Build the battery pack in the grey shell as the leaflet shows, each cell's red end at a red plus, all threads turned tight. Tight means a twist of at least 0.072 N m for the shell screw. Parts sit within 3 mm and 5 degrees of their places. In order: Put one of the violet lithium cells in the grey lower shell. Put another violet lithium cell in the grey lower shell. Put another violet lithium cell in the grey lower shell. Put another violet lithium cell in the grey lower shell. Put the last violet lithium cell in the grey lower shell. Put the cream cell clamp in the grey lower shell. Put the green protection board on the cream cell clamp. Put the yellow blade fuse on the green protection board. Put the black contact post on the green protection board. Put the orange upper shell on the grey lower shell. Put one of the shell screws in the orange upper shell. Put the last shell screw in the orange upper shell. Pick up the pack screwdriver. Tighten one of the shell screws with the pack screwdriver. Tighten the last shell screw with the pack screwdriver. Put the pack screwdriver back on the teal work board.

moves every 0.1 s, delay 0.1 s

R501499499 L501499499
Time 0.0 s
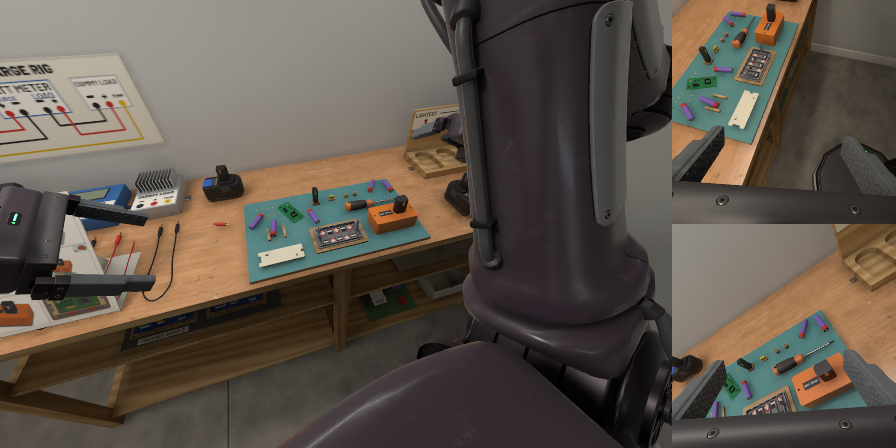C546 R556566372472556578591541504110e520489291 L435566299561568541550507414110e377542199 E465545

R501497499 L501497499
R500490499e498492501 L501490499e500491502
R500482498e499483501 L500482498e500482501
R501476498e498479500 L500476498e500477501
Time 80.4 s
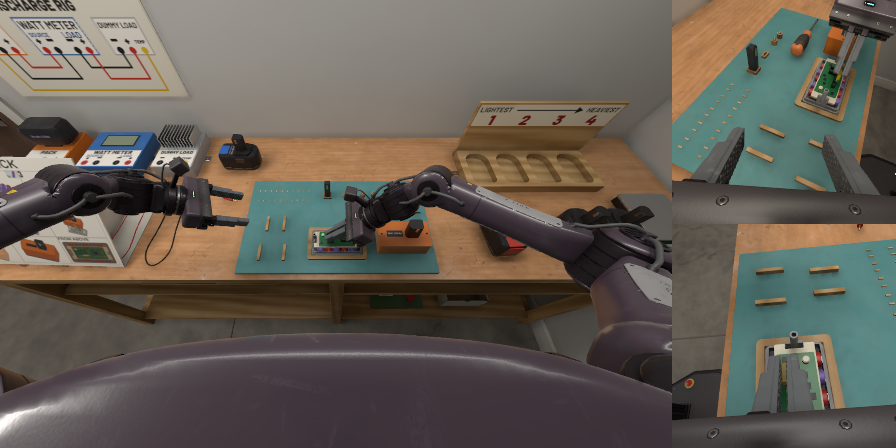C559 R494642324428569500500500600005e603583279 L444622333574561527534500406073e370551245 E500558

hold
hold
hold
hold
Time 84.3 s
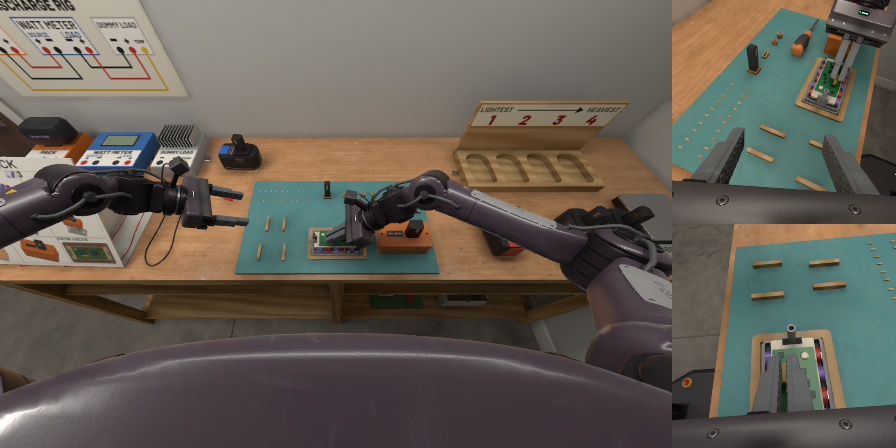C559 R494645325428569500499500600005e602583279 L444622333574561527534500406073e370551245 E500558

R501500499
R501501499500500500510
hold
hold
hold
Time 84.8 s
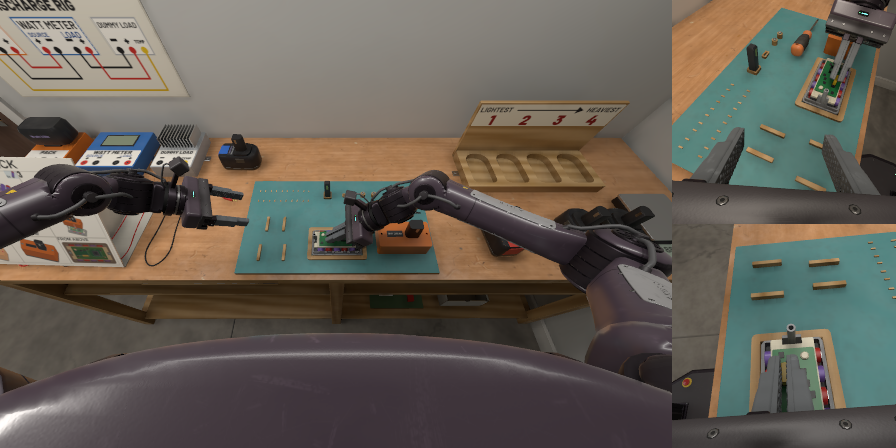C559 R494645325428569500499500600005e602584279 L444622333574561527534500406073e370551245 E500558

R501500499
hold
hold
hold
R501490498
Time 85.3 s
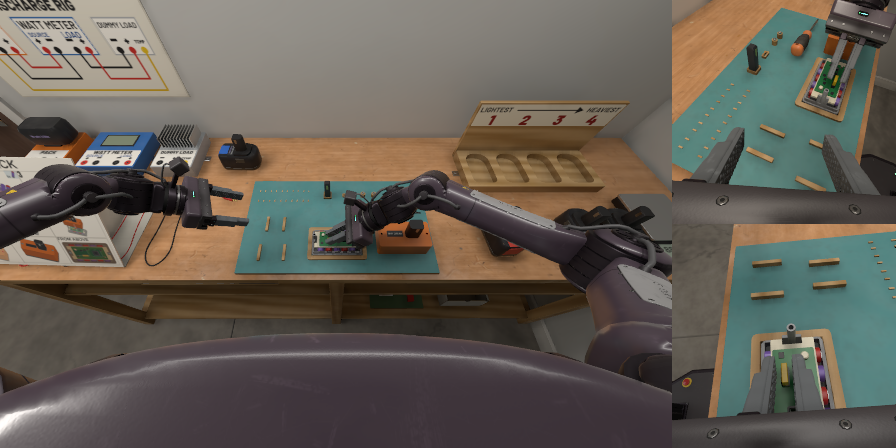C559 R494645325428569500499500600015e602584279 L444622333574561527534500406073e370551245 E500558

R501481501500500501517
R501479516500500502500
R501483532500500504500
R500488545500500505500
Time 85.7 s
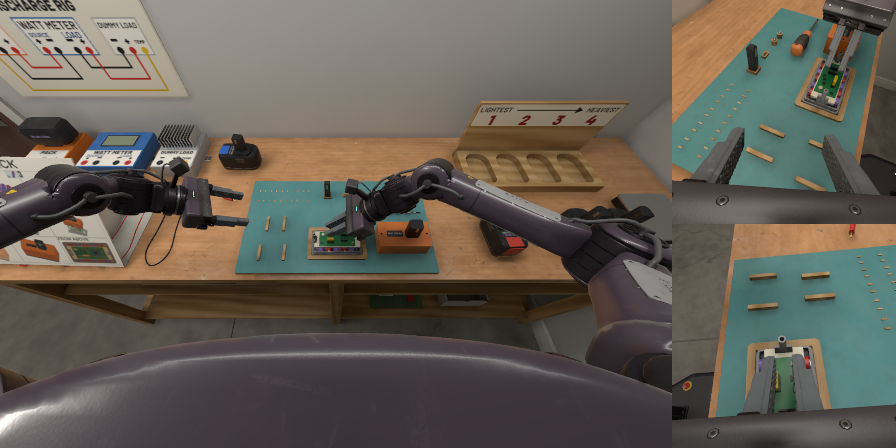C558 R494638332426567500500500600015e601581283 L444622333574561527534500406073e370551245 E500558

R499493552500500505500
R499496555500500505500
R500497554500500504500
R500498551501501504500
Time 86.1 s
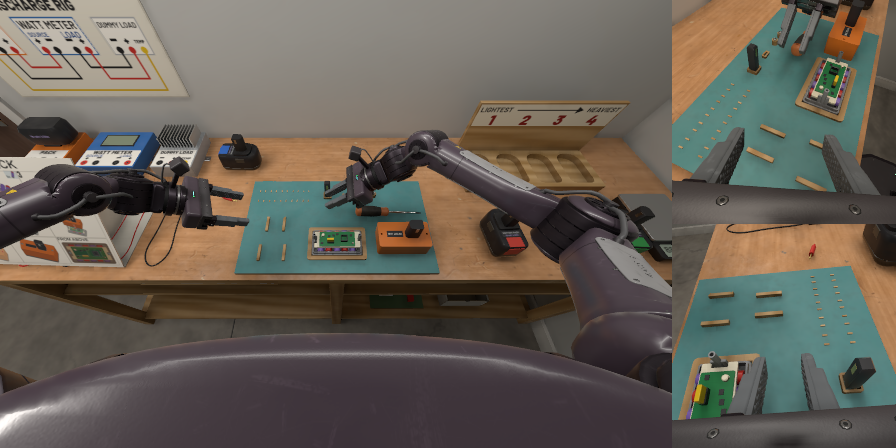C559 R493636356421561499499501600032e588577293 L444622333574561527534500406073e370551244 E500558

R500500546501501504500
R502505531500501503500
R502507517500501502500
R503506506
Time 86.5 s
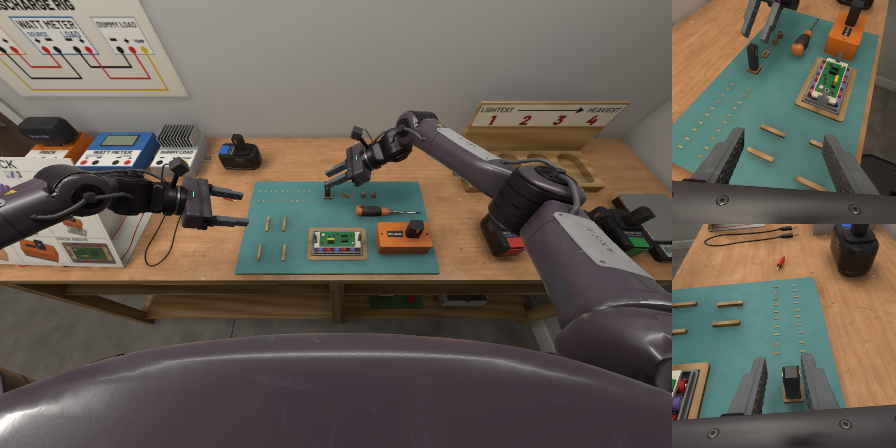C559 R493638371418557499500501600032e573572301 L444622333574561527534500406073e370551244 E500558

hold
R502500498
hold
R500501498
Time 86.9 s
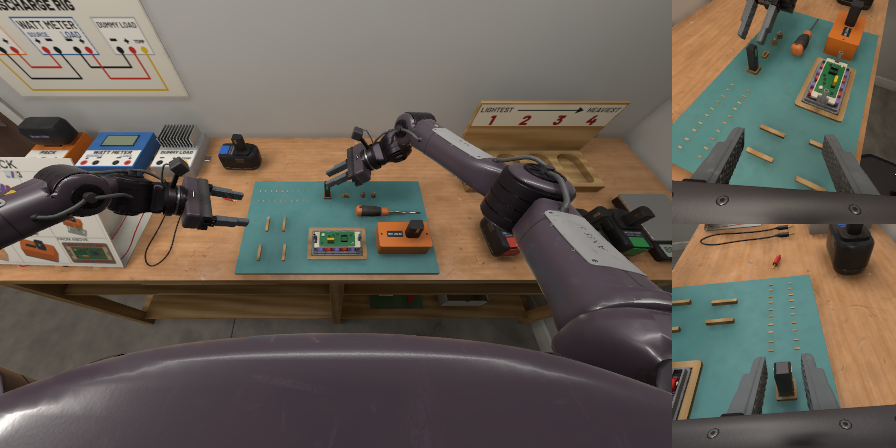C559 R493638371418557500500500600032e571572301 L444622333574561527535500406073e370551244 E500558

R498506497
R496511496
R495514496
R496514497
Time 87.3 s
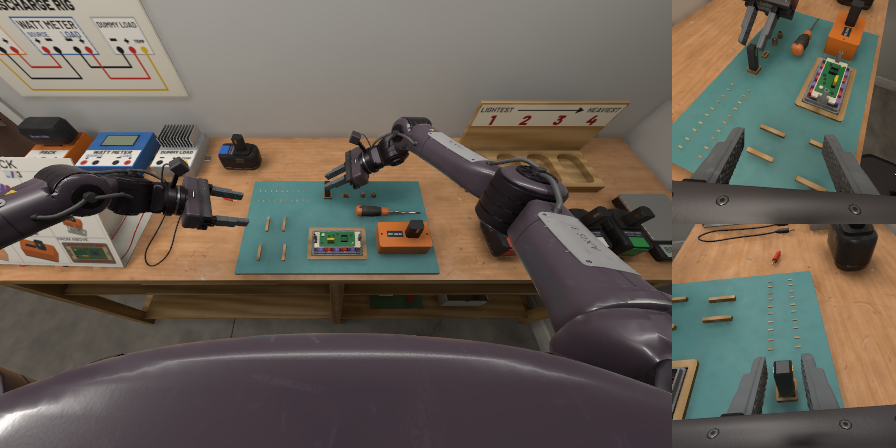C559 R492643371418557500500500600032e568574301 L444622333574561527534500406073e370551244 E500558

R498512497
R499509497501500500500
hold
hold
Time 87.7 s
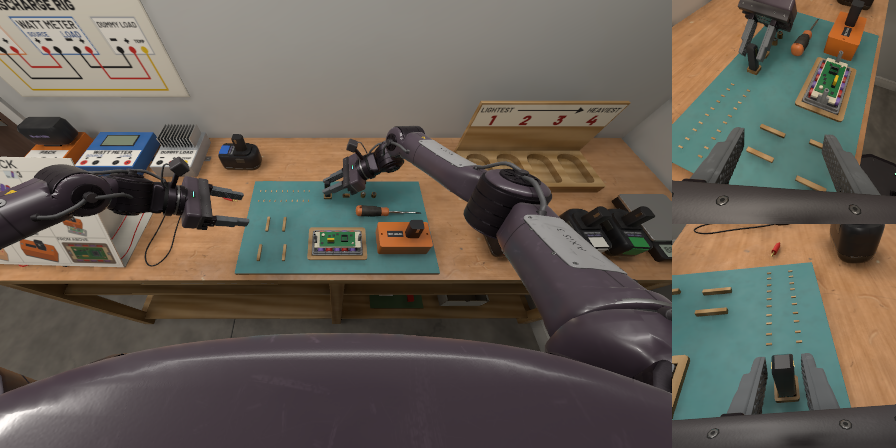C559 R491647371418557500500500600032e566575301 L444622333574561527534500406073e370551244 E500558

R501499498500500500477
hold
hold
hold
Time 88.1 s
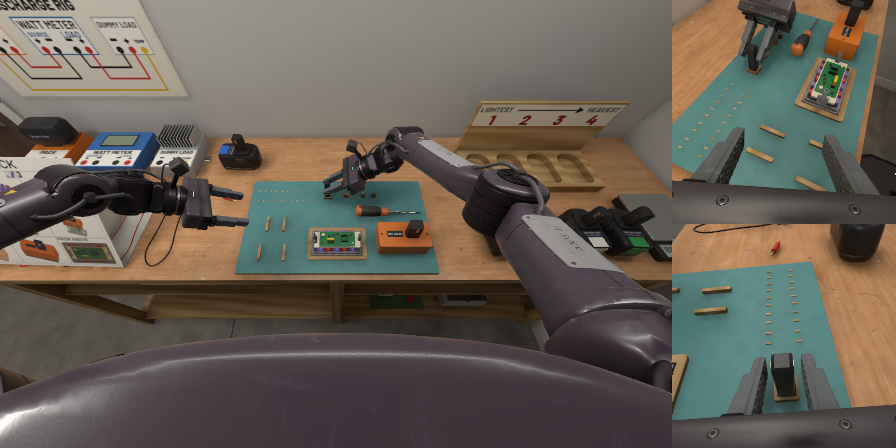C559 R491647371418557500500500600025e565575301 L444622333574561527534500406073e370551244 E500558

hold
R502498497
hold
hold
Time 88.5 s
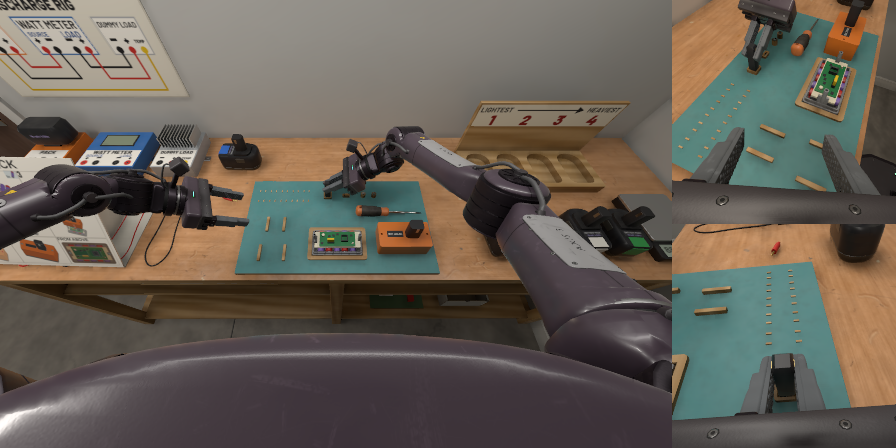C559 R491647371418557500500500600017e565575301 L444622333574561527534500406073e370551244 E500558

hold
hold
hold
R500499496
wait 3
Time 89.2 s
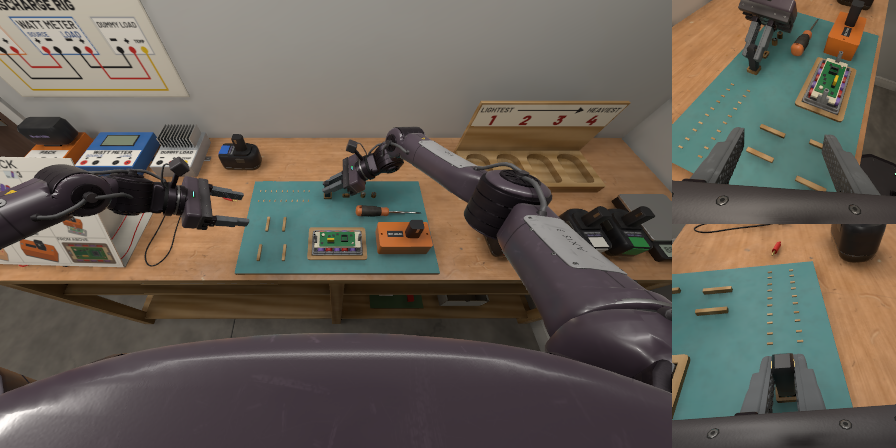C559 R491647370418558500500500600017e566575301 L444622333574561527534500406073e370551244 E500558

R501489497
R502481494
R507480480
R511482464
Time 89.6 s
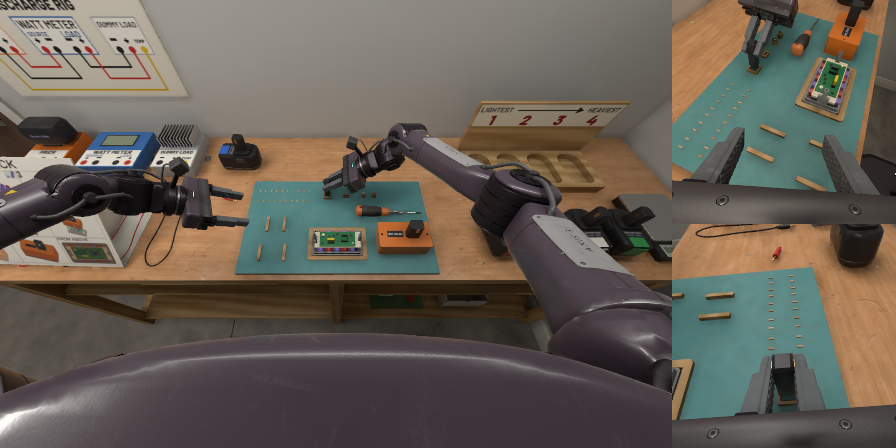C559 R491642369418558500500500600017e576576298 L444622333574561527534500406073e370551244 E500558

R515484454
R515486448
R514488445
R514490446
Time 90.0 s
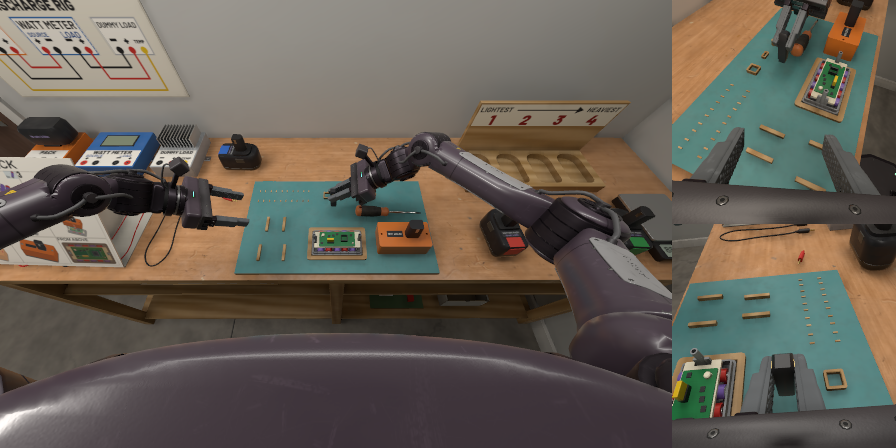C559 R497636349418558501501499600017e598581285 L444622333574561527534500406073e369551244 E500558

R513492449
R512495453
R509502468
R505509485
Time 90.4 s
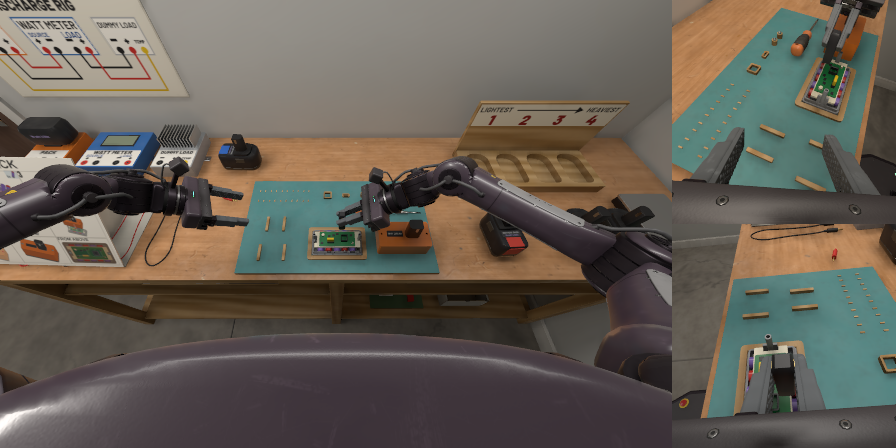C558 R502634329418558501500500600017e610581273 L444622333574561527534500406073e370551245 E500558

R501508495
R500503499
hold
hold
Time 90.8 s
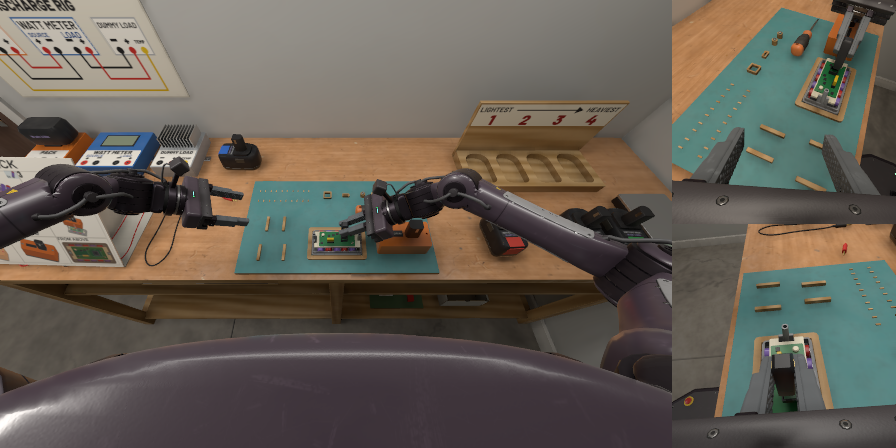C559 R503636327418557500500500600017e610581272 L444622333574561527534500406073e370551245 E500558

hold
hold
R501500500
R501500501
